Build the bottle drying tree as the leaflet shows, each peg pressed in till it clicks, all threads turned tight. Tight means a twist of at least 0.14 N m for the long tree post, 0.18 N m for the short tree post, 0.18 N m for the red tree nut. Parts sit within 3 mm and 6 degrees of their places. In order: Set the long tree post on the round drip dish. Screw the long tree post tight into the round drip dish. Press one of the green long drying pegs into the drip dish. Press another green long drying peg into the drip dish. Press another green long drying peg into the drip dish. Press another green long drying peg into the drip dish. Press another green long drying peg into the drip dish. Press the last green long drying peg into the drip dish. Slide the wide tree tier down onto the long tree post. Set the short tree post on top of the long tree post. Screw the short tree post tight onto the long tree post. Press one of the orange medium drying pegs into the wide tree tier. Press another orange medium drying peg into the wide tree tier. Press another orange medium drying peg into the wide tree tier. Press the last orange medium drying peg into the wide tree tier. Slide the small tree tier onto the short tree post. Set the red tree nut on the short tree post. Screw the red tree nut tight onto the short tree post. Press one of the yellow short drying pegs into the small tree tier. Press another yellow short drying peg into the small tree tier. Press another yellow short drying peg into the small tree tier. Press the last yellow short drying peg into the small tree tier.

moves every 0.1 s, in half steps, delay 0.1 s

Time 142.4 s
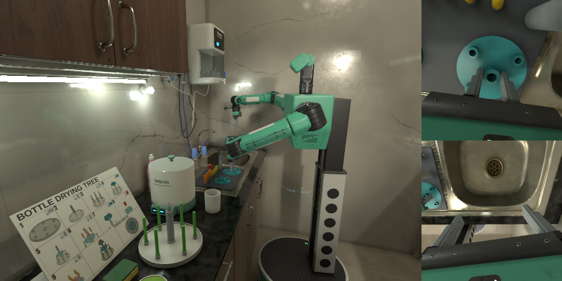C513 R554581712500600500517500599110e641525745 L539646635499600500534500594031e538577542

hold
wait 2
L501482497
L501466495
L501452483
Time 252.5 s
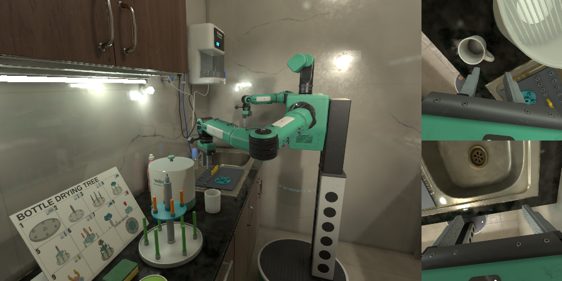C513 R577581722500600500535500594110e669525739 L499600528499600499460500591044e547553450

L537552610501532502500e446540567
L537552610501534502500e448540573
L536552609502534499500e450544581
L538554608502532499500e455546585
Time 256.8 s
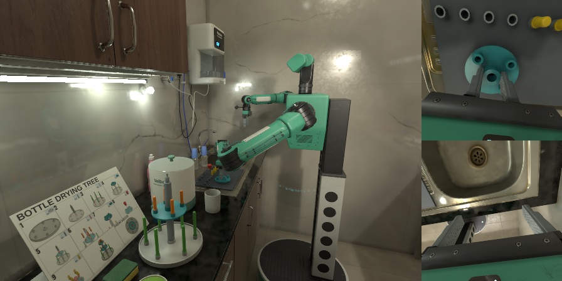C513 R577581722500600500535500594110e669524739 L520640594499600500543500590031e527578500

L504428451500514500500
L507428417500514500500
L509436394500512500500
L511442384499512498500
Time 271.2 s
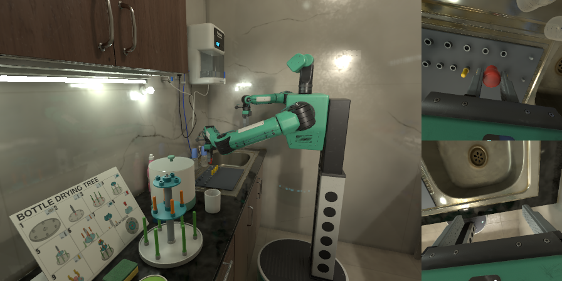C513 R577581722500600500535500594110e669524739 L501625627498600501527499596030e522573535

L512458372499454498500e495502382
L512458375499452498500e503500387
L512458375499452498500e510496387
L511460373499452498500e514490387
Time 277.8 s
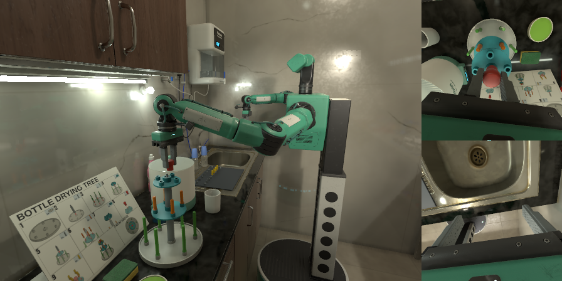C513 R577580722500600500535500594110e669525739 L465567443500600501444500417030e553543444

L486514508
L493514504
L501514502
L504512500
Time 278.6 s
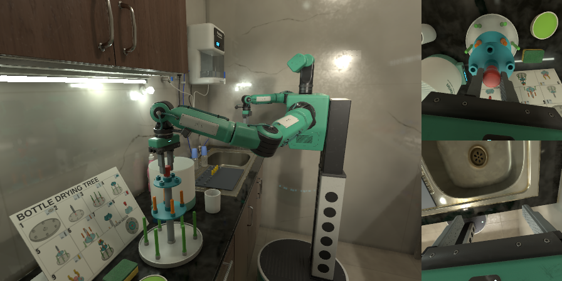C513 R577580722500600500535500594110e669525739 L462573445500600500444500417030e552545445

hold
L503502501500546500500
L503502501500590500500e502492499
L503502501500608500500
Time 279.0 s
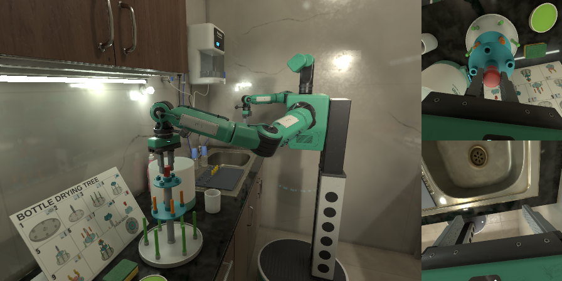C513 R577581722500600500535500594110e669524739 L462573445500600500420500439030e553544444

L503502501500610500500
L503502501500610500500
L503502501500610500500
L503502501500612500500
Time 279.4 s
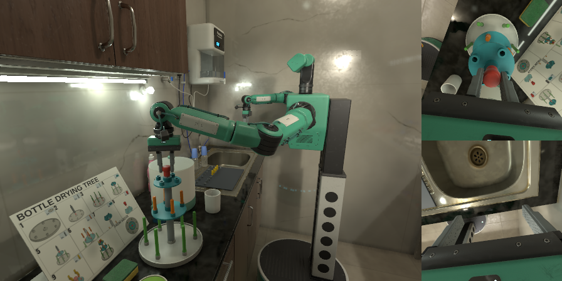C513 R577581722500600500535500594110e669524739 L462573445500600500401500516030e553543444

L503502501500612500500
L502502499500610500500
L502504499500610500500e502494499
L501504502500610500500
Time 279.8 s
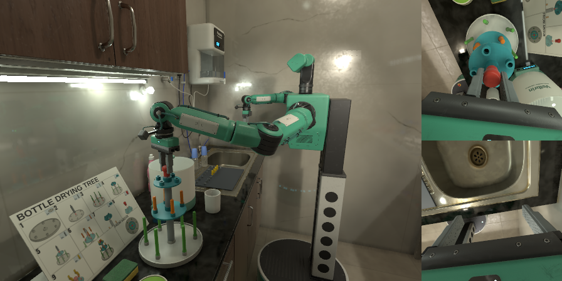C513 R577581722500600500535500594110e669524739 L462573445500600500444500583030e553542444

L500504500500610500500
L500504500502612499500
L501504502502612499500
L501504502500610500500
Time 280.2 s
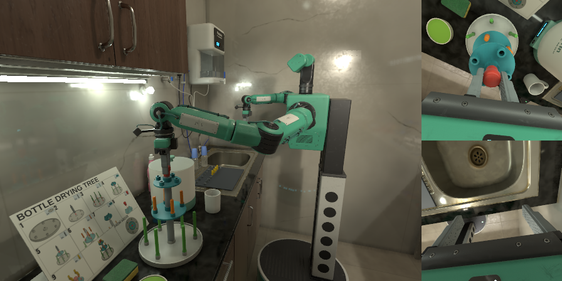C513 R577581722500600500535500594110e668524739 L462573445500600500523500597030e553542444

L501504502500610500500
L501504502502610499500e498494501
L501504502502612499500
L501504502500612500500
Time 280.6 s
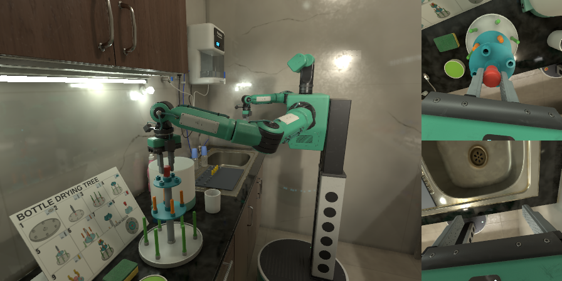C513 R577581722500600500535500594110e668524739 L462573444499600500586501550030e553541443

L501504502500610500500
L501504502502610499500
L501504502500612500500
L502504503500612500500
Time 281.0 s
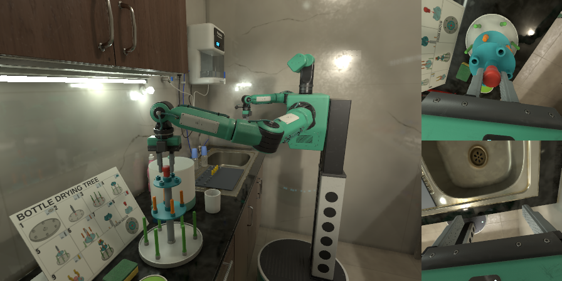C513 R577581722500600500535500594110e668524739 L462573445499600500596501471030e553541443

L502504503500610500500e496494500
L501504502500610500500
L501504502500604500500
L502504503500566500500
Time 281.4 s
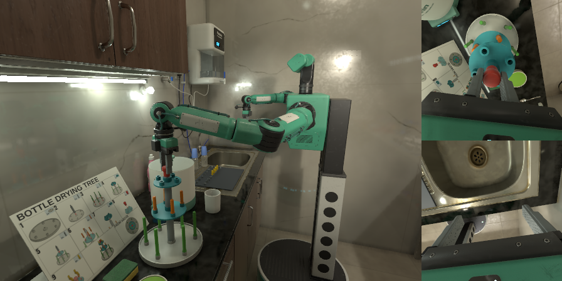C513 R577581722500600500535500594110e668524739 L462573445499600500547501412030e554540443

hold
L501504502500506500500
hold
hold
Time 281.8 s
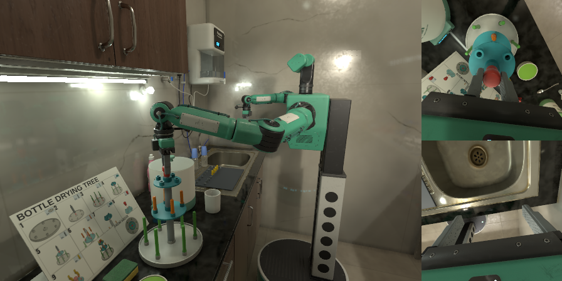C513 R577581722500600500535500594110e668524739 L462573445499600500537501407030e554540443

L502498499
hold
hold
hold
L503498501500500500510
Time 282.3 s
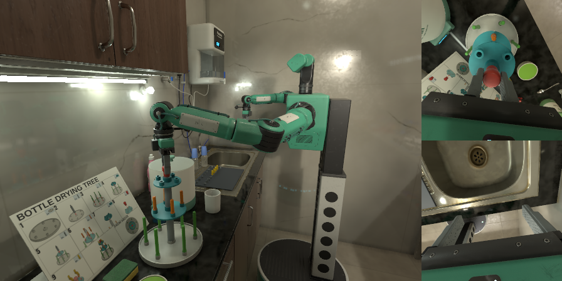C513 R577581722500600500535500594110e669524739 L462573444499600500536501407030e554540443

hold
hold
L503498501
L503498501500496500500
L503498501500464500500
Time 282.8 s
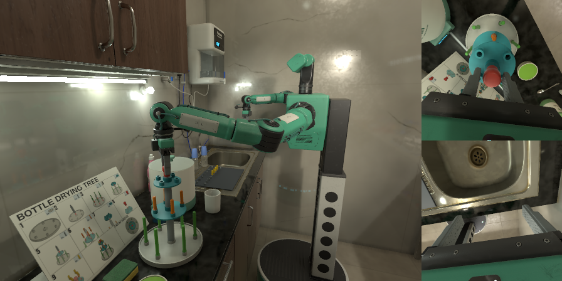C513 R577581722500600500535500594110e669524739 L462573445499600500537501407040e554540443

L504500502500424500500
L504500502500402500500
L503500501500398500500
L503498501500396500500
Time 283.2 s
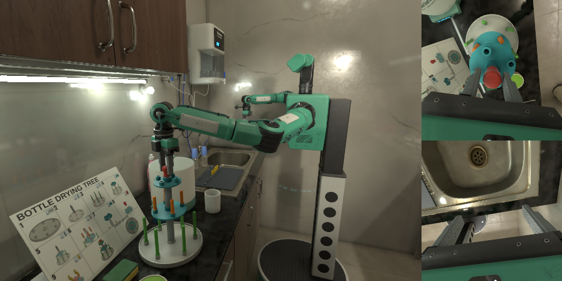C513 R577581722500600500535500594110e669524739 L462573445499600501581501441040e554541443

L503498501500394500500
L503498501500396500500
L503498501499396498500e496498505
L503496501500396500500
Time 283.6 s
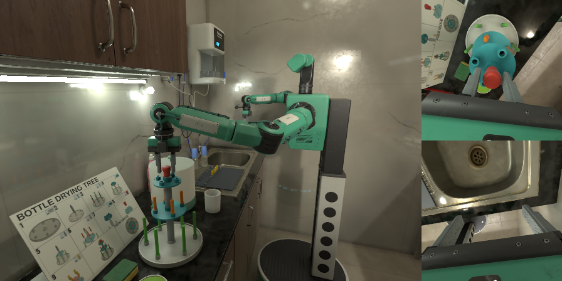C513 R577580722500600500535500594110e669524739 L462573445499600500599501515040e553542444

L503496501500396500500
L504498500500396500500
L503498501500396500500
L503498498500396500500
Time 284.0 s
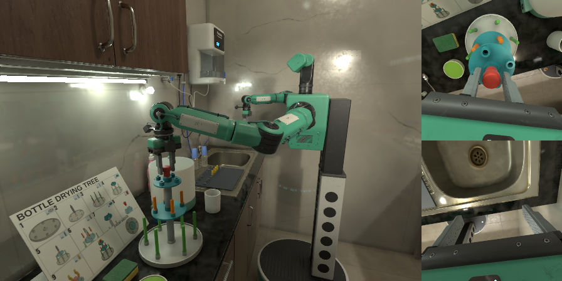C513 R577581722500600500535500594110e669524739 L462573445499600500559500580040e553542444

L502498499500396500500
L503498501500396500500e497496502
L503498501500396500500
L504496500500394500500
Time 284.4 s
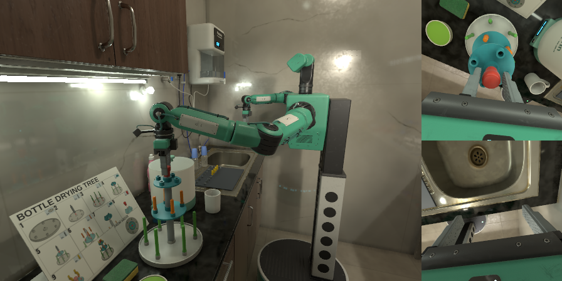C513 R577581722500600500535500594110e669524739 L462573445500600500486500599040e553542444

L503498501500396500500
L503498501500396500500
L503498501500396500500
L503498501498396501500
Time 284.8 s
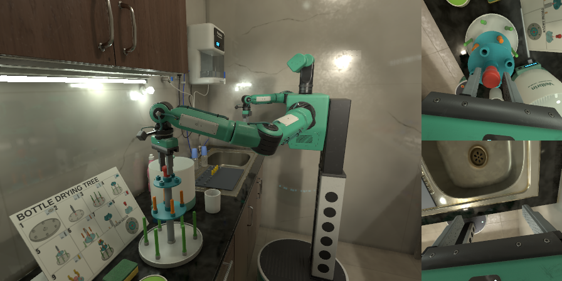C513 R577581722500600500535500594110e669524739 L462573445500600500420500560040e553543444

L503498501498396501500
L503498501500396500500
L503498501501396502500e497500502
L503498501501396502500
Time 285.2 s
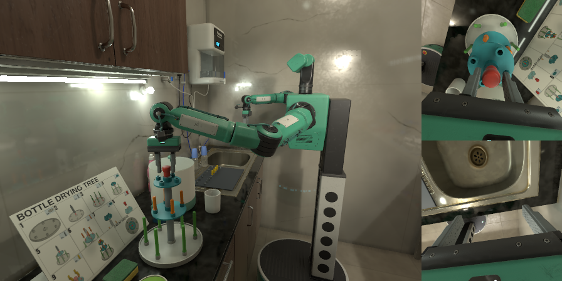C513 R577581722500600500535500594110e669524739 L462573445500600500401500486040e552544444

L504496500500398500500
L504498500500430500500
L503498501500472500500
hold
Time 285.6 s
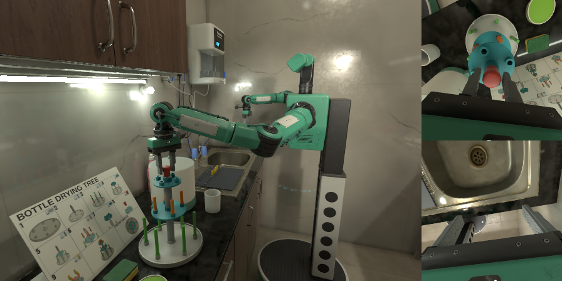C513 R577581722500600500535500594110e669524739 L462573444500600500426500433040e552545445

L503496501500500500460
L503498501
hold
hold
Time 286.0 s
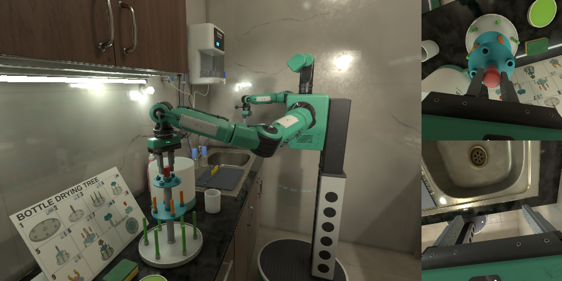C513 R577581722500600500535500594110e669524739 L462573445500600500427500432030e552545445

L503498501498504501500
L503498501500536500500
L503500501500576500500
L503500501500598500500
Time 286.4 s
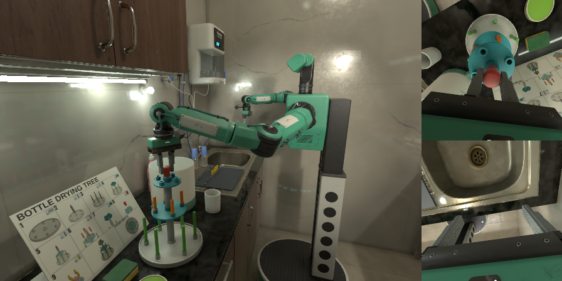C513 R577581722500600500535500594110e669524739 L462573445500600500411500455030e552545445

L503500501500604500500e502492499
L503500501500604500500
L503500501500604500500
L503500501500604500500
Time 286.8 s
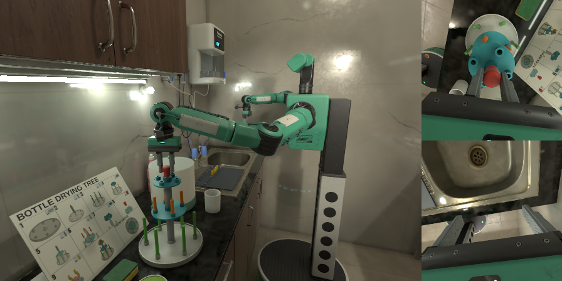C513 R577581722500600500535500594110e669524739 L462573445500600500405500530030e553543444

L503500501500604500500
L503500501500606500500
L503500501500606500500
L501500502502604499500
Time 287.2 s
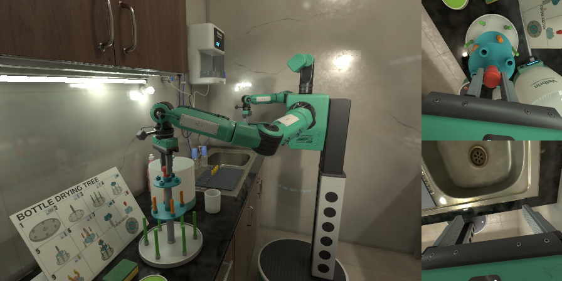C513 R577581722500600500535500594110e669524739 L462573445499600500454500589030e553543444

L501500502502604499500
L501500502500604500500e500492500
L501500502500604500500
L501500502500604500500
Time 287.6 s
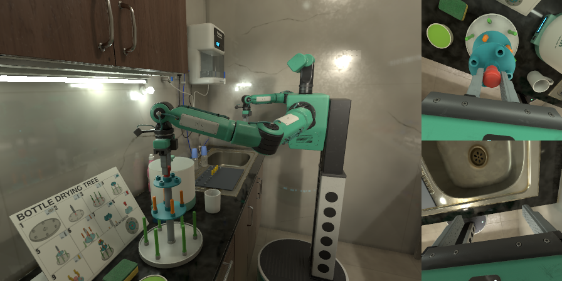C513 R577581722500600500535500594110e668524739 L462573445500600500530500595030e553542444

L501500502500606500500
L501500502502606499500
L501500502500604500500
L502500503500604500500
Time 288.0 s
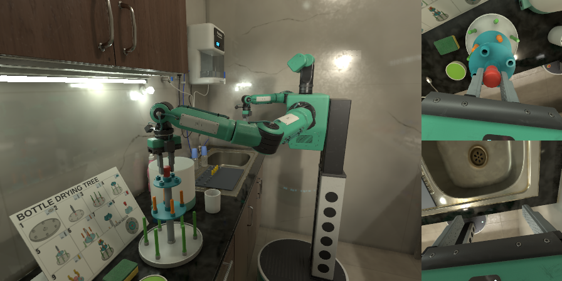C513 R577580722500600500535500594110e668524739 L462573444499600500589501547030e553542444

L501500502500604500500
L501500502500604500500
L502502503500604500500e500496500
L504502502500606500500
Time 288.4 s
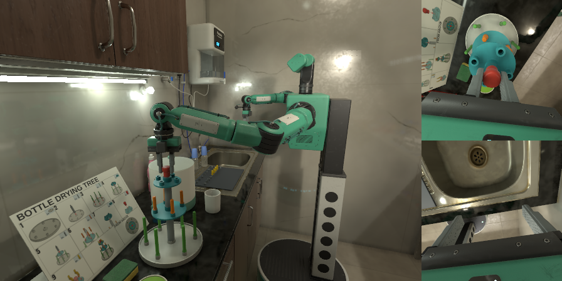C513 R577581722500600500535500594110e668524739 L462573444499600500596501471030e553541443

L503500501500606500500
L501500502500604500500
L502502503500602500500
L504500502500570500500
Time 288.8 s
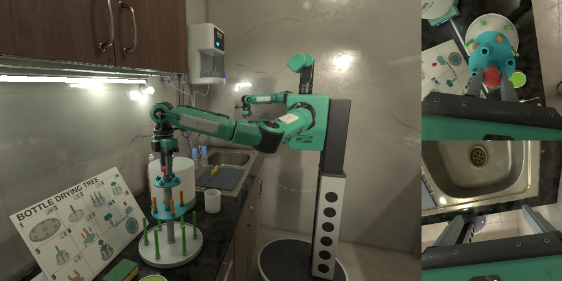C513 R577581722500600500535500594110e669525739 L462573445499600500548501412030e554541443

L503500501500528500500
hold
hold
L503500501500500500510
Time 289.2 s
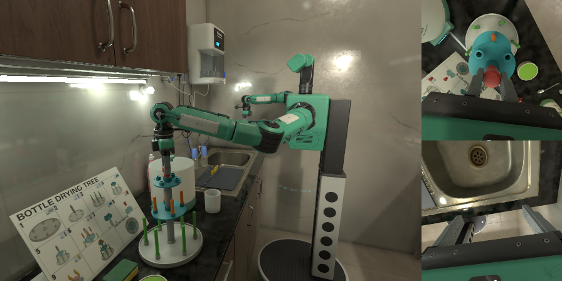C513 R577581722500600500535500594110e669525739 L462573445499600500536500407030e554541443

L503500501500500500509
L503500501
hold
L503496501500482500500
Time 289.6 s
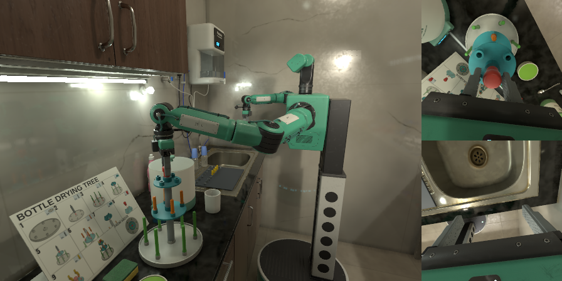C513 R577581722500600500535500594110e669525739 L462574445499600500536500407039e554541443

L503496501500442500500e497492502
L503496501500410500500
L503496501500398500500
L503498501500396500500
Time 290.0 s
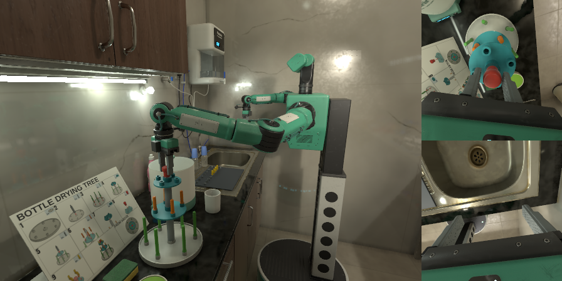C513 R577581722500600500535500594110e669524739 L462574445499600500581501441039e554541443

L503498501500396500500
L503498501500396500500
L503498501500396500500
L503498501500396500500
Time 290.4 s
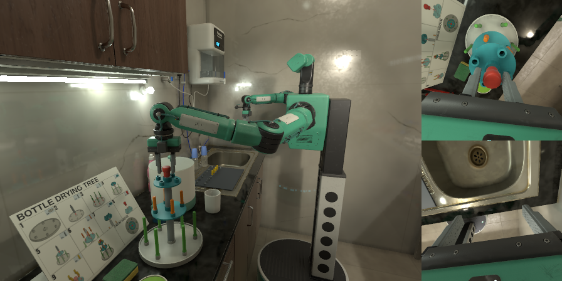C513 R577581722500600500535500594110e669524739 L462574445499600500599501515039e553542443

L503498501500396500500
L503496501500396500500
L504498500500396500500e497500502
L504498500500396500500
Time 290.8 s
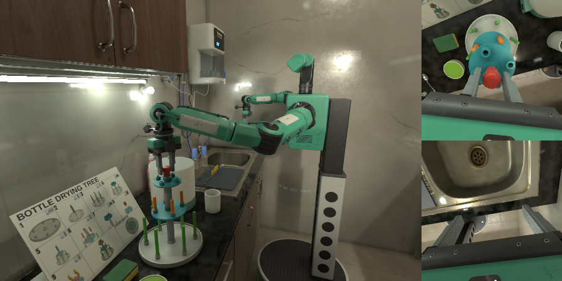C513 R577581722500600500535500594110e669524739 L462574445499600500560500580039e553542444

L504496500500394500500
L503498501500396500500
L503498501500396500500
L503498501500396500500e495498503
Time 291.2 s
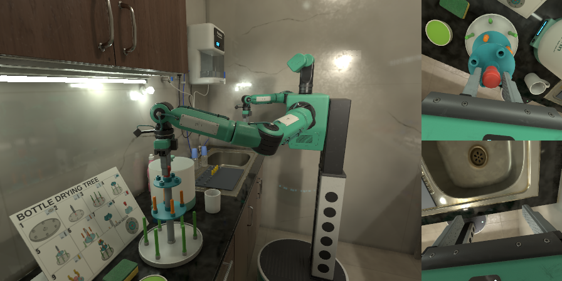C513 R577581722500600500535500594110e669524739 L462574445500600500485500599039e553543444

L503498501500396500500
L503496501500396500500
L503498501500396500500
L503498501500396500500
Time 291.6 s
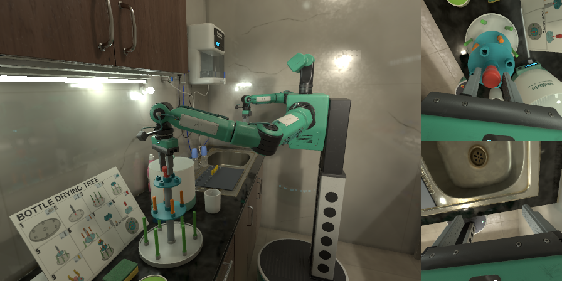C513 R577581722500600500535500594110e669524739 L462574445500600500420500560039e553543444

L503498501500396500500
L503498501498396501500
L503498501498396501500e497500502
L503498501501396502500
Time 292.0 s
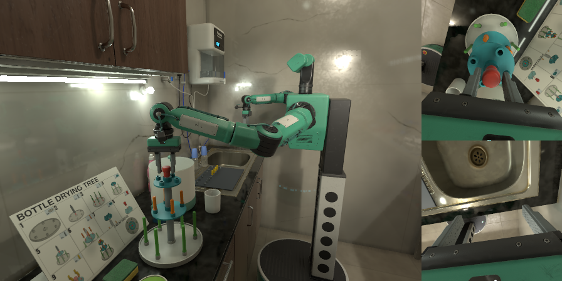C513 R577581722500600500535500594110e669525739 L462574445500600500401500486039e552544444

L504496500501394502500
L504496500500410500500
L503498501500452500500
hold
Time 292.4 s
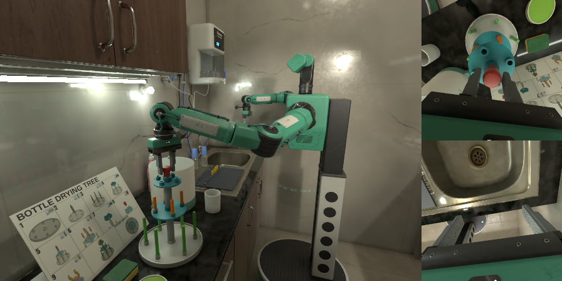C513 R577580722500600500535500594110e669525739 L462574445499600500426500432039e552545444

hold
L503498501500500500461
hold
hold
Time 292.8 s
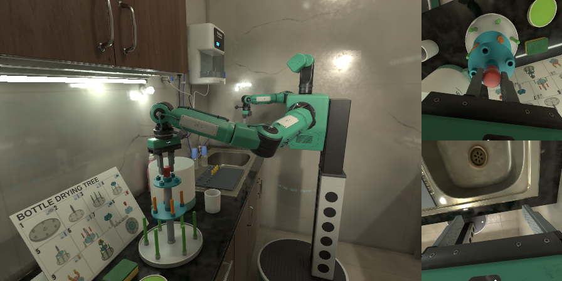C513 R577581722500600500535500594110e669525739 L462574445500600500427500432030e552545444

hold
L503498501500518500500
L503498501500556500500
L503500501500590500500
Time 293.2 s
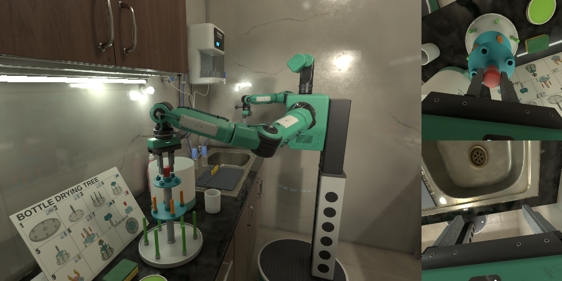C513 R577581722500600500535500594110e669525739 L462574445500600500415500447030e552545444

L503500501500602500500e500492500
L503500501500604500500
L502500499500604500500
L502500499500604500500
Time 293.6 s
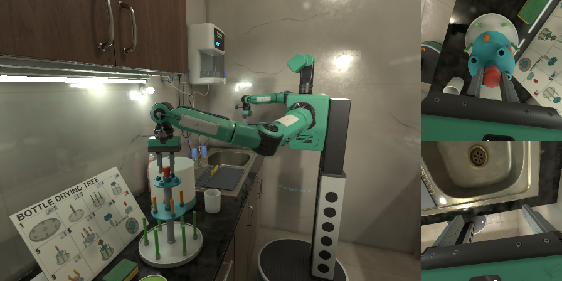C513 R577581722500600500535500594110e669525739 L462574445500600500402500521030e553544444

L502500499500604500500
L502500499500606500500
L502500499500606500500
L500500500500604500500
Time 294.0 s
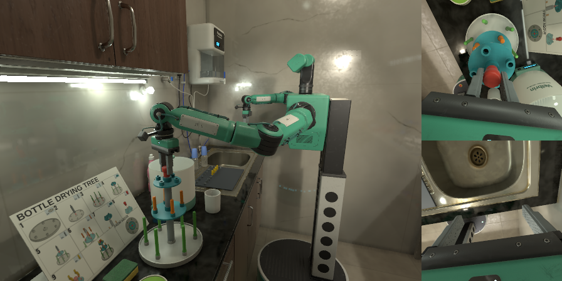C513 R577581722500600500535500594110e669525739 L462574445500600500446500584030e553543444

L501500502500604500500e498494501
L501500502500604500500
L500500500500604500500
L501500502500604500500
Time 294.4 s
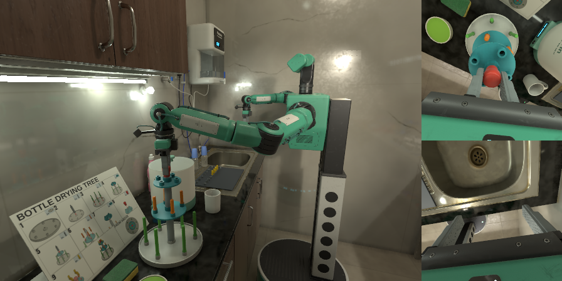C513 R577580722500600500535500594110e668524739 L462574444500600500520500598030e553542444

L501500502500604500500
L501500502500606500500
L501500502500606500500
L501500502500604500500e500492500
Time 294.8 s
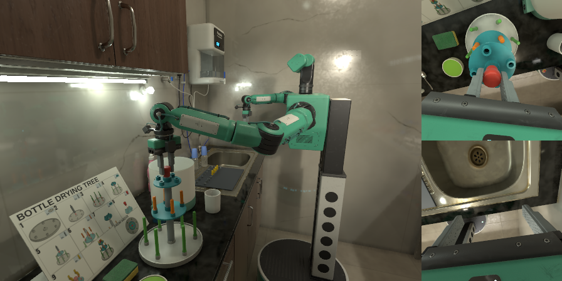C513 R577580722500600500535500594110e668524739 L462574444500600500584500555030e553542444

L502500503500604500500
L502500503500604500500
L502500503500606500500
L502500503500606500500
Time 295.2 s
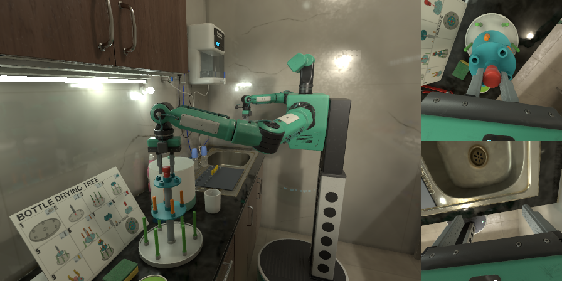C513 R577581722500600500535500594110e668524739 L462574444499600500598501480030e554541443

L502500503500604500500
L502500503500604500500
L502500503500604500500
L504500502500588500500
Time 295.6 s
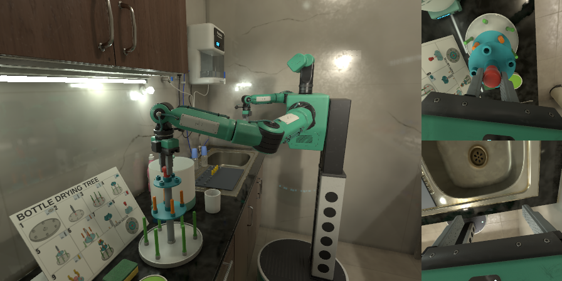C513 R577581722500600500535500594110e669524739 L462574444499600500556500417030e554541443

L504500502500550500500
hold
hold
L503498501500500500500
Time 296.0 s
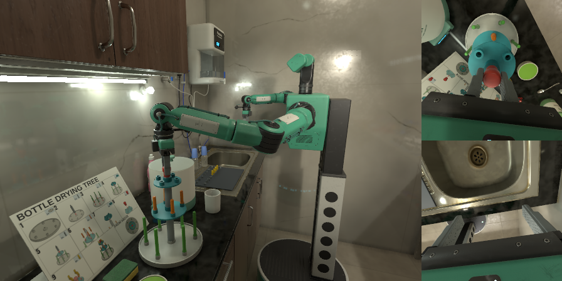C513 R577581722500600500535500594110e669524739 L462574444499600500536500407030e554541443

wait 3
L503498501500500500510
L503498501500500500509
hold
L503498501500470500500
